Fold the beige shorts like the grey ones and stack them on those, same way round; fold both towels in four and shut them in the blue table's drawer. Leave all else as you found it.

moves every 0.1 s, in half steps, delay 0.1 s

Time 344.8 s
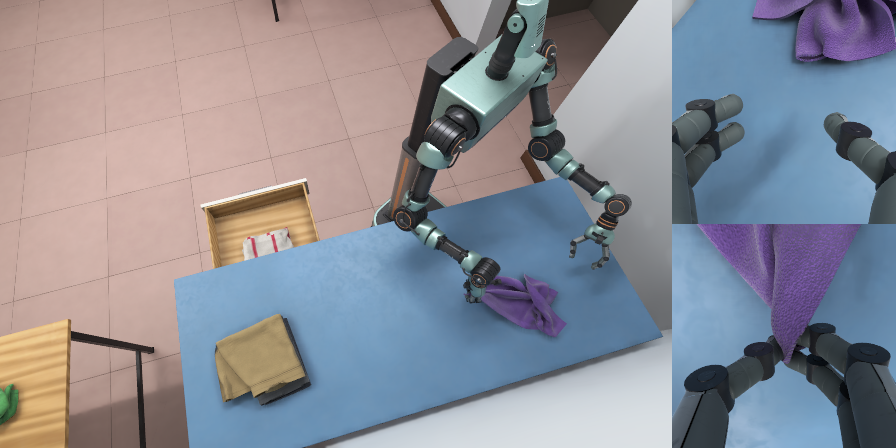C566 R608857331505599491508491401000t500495646i512508646m488506647e550807393 L716843357477578442424523561060t500539646i512462647m488462646e682794454

B511459431
B512456427
B511456427
B511457428
B509463437
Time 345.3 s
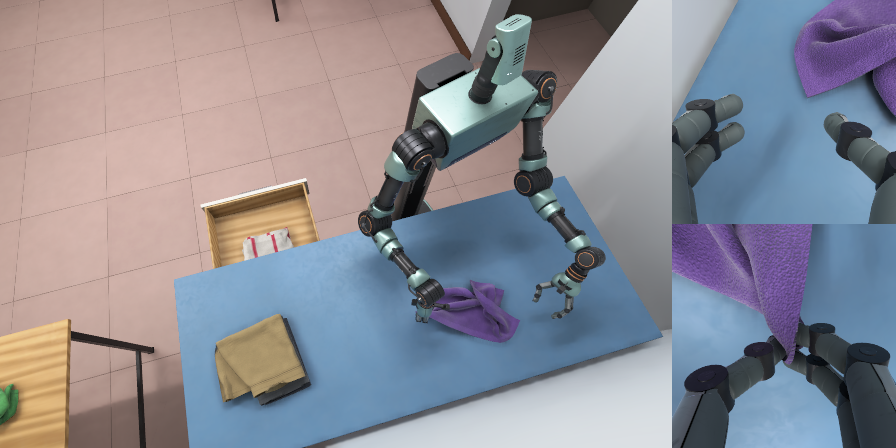C566 R556858315504599491482491402000t500495646i512507646m488506646e516807391 L666843312464579450442523579060t500539646i512462647m488462646e659795417

B508470449
B506478461
B504488477
hold
hold
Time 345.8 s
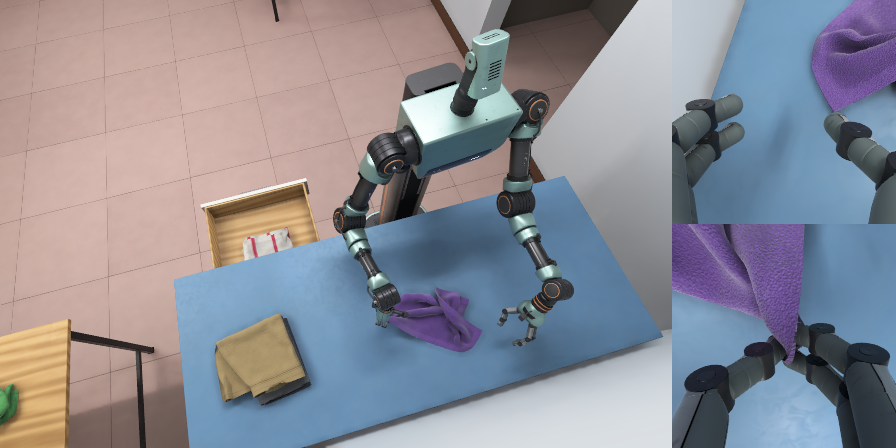C566 R531858313503599490471491405000t500495646i512507646m488506646e501807393 L640843297458579455452523585060t500539646i512462647m488462646e646795402

hold
hold
hold
hold
hold
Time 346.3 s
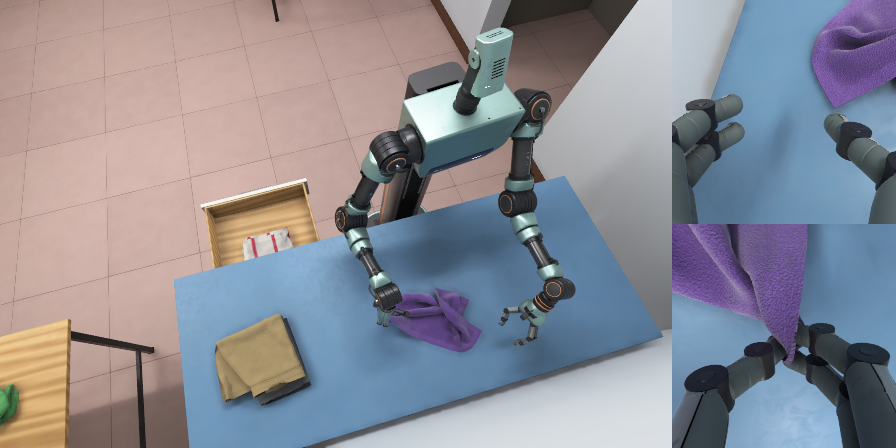C566 R532858314502599490471491405000t500495646i512507646m488506646e501807393 L641843298458579455452523585060t500539646i512462647m488462646e647794402

hold
hold
R505498503 L505498505
R509498505 L509498509 B501499498
R515498506500498500500 L516498514500498500500 B502496495
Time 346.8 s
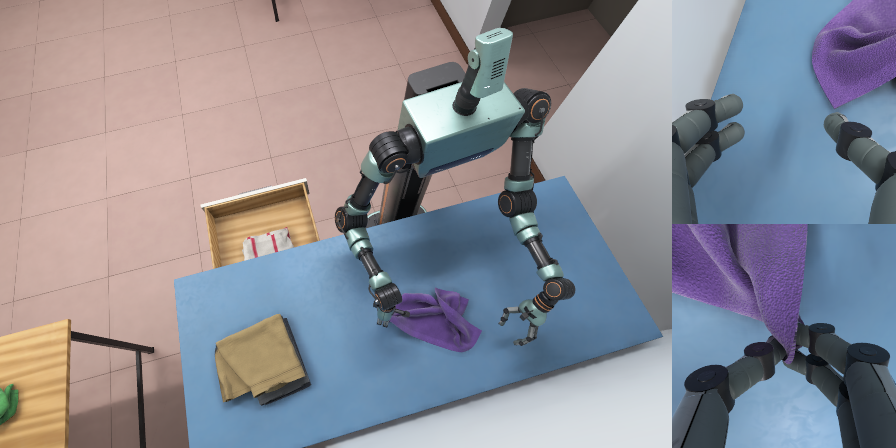C566 R532858314502599490471491405000t500495646i512507646m488506646e501807393 L641843298458579455452523585060t500539646i512462647m488462646e647795402

R523498507500496500500 L527498520500496500500 B504494492
R531498508500496500500 L534498523500496500500 B505492490
R540498508500494500500 L541498528500494500500 B506491487
R546498512500494500500 L550498535500494500500 B506489485
R548498513500494500500 L552498541500494500500 B507488484
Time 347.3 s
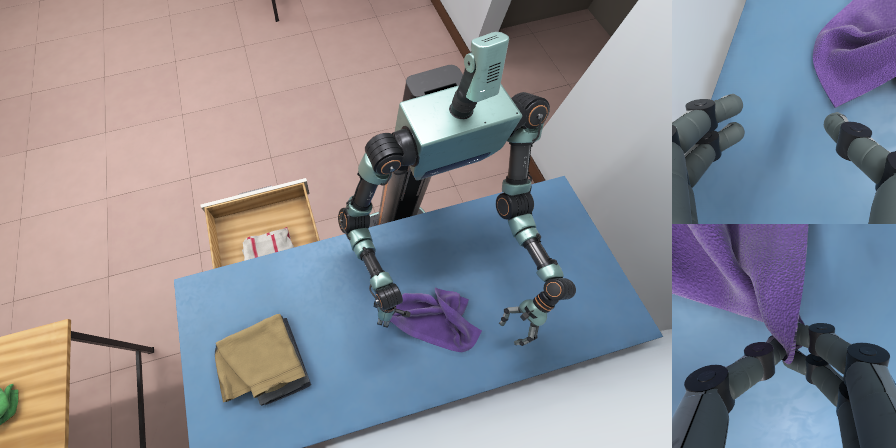C566 R533858313502599490471491405000t500495646i512507646m488506646e504810394 L642843298458579455452523584060t500539646i512462647m488462646e646798401

R555498514500492500500 L559496544500492500500 B508487482
R557498514500492500500 L559498544500492500500 B508487481
R559498516500492500500 L561500546500492500500 B508486480
R559496516500492500500 L561500546500492500500 B508486481
R557498516500492500500 L561498544500492500500 B509486481
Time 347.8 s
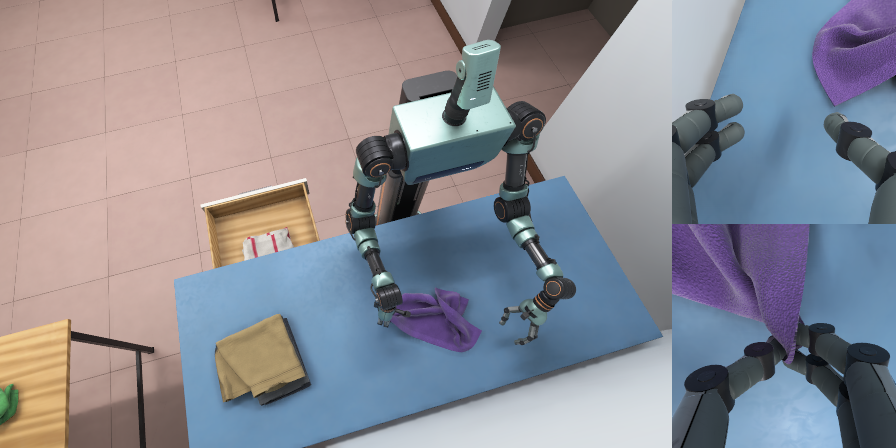C566 R533858314503599490471491405000t500495646i512507646m488506646e511814395 L642843298458579455451523584060t500539646i512462647m488462646e646805402

R555498514500492500500 L559498542500494500500 B508486482
R550498513500494500500 L554498541500494500500 B508487483
R546498512498494500500 L548498536500494500500 B507489485
R542498512498494500500 L543496534500494500500 B506490486
R536498511500496500500 L538498527 B505492488
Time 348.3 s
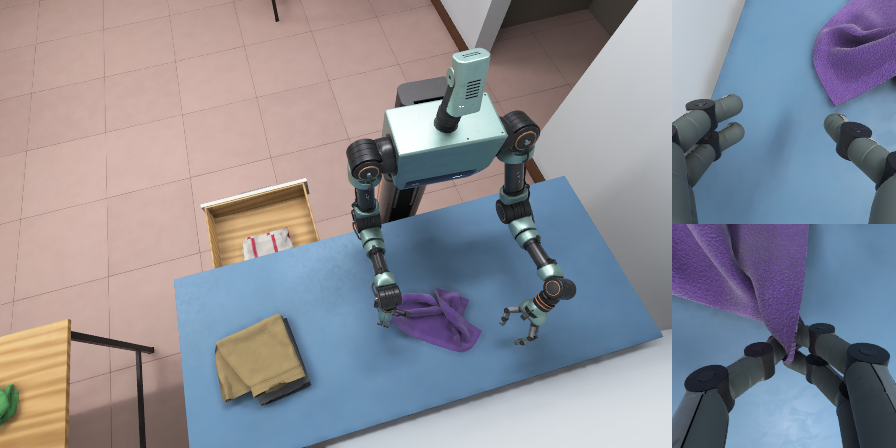C566 R533858313503599490472491405000t500495646i512507646m488506646e517815396 L642843298458579455452523584060t500539646i512462647m488462646e648807401

R525498508500498500500 L529498522500496500500 B504493491
R517498506500498500500 L518498516 B503496494
L510498511 B501497496
R503498504
hold
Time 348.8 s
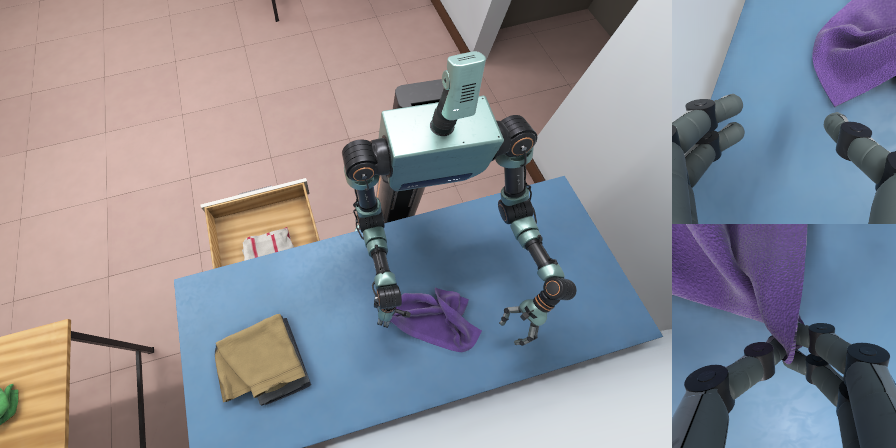C566 R532858313503599490471491405000t500495646i512507646m488506646e520814397 L642843298458579455452523585060t500539646i512462647m488462646e650807402

hold
hold
hold
hold
L492498503504496497500t500496500i500503500m500503500
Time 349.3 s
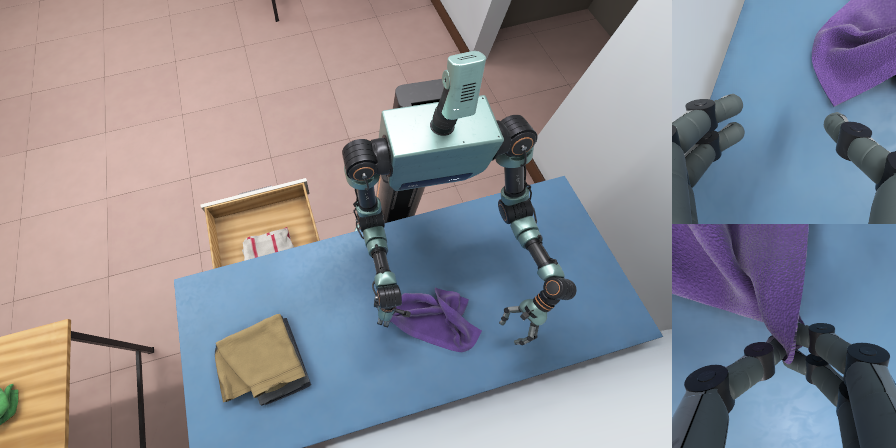C566 R533858314502599490471491405000t500495646i512507646m488506646e520814397 L642843298458579455452523585060t500539646i512462647m488462646e650807402

L486498504510492497500t500488500i500512500m500512500
L480498503513488494500t500488500i500512500
L478500503517486491500t500497499i500502500m500502500
L474504502521484489500t500488497i500509498m500509498
L472508502523482489500t500498500i500502500m500501500
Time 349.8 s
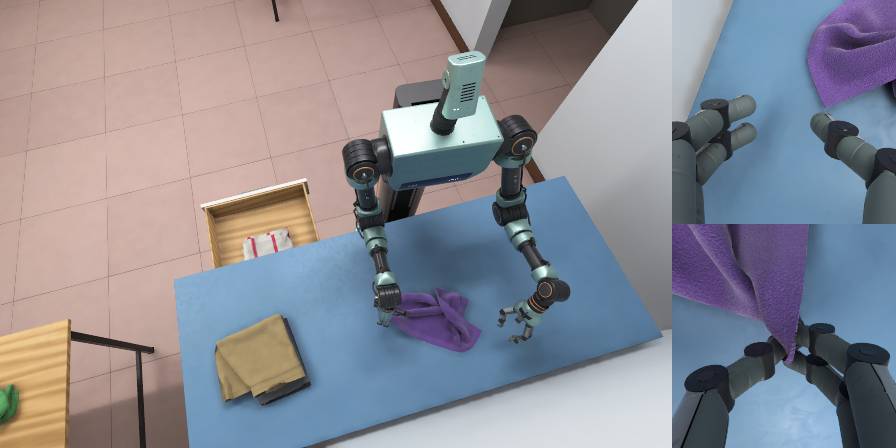C566 R533858314502599490471491405000t500495646i512507646m488506646e520814397 L638843299466585461445516582041t500529645i512471647m488471646e645808399

L472514502523480489500t500488497i500510498m500509498
L472516502523480489500t500502501i500501501m500501501
L472518502523482489500t500495499i500504499m500504500
L474520502523482491500t500505502i500497501m500498501
L476522501523480491500
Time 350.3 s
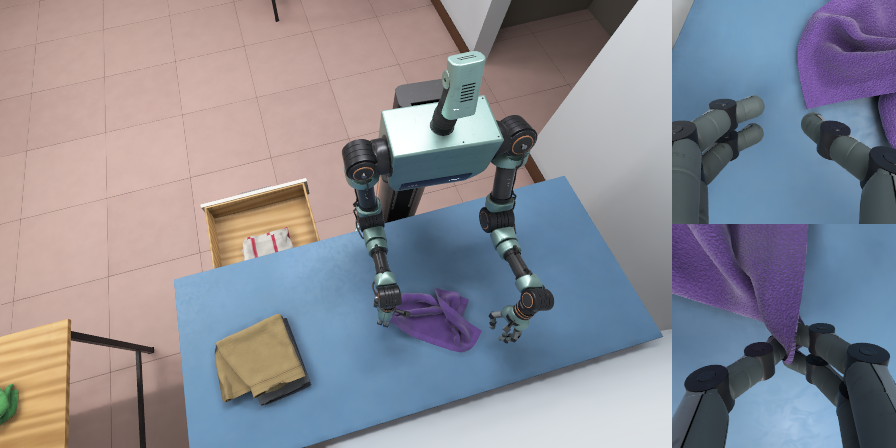C566 R533858314502599490471491405000t500495646i512507646m488506646e520814397 L631848299480594474433506574026t500521644i512478646m488477646e632807392

L476524501523480489500
L478524499523482491500
L478528499523484493500
L482536499521484495500
L484540498520486497500
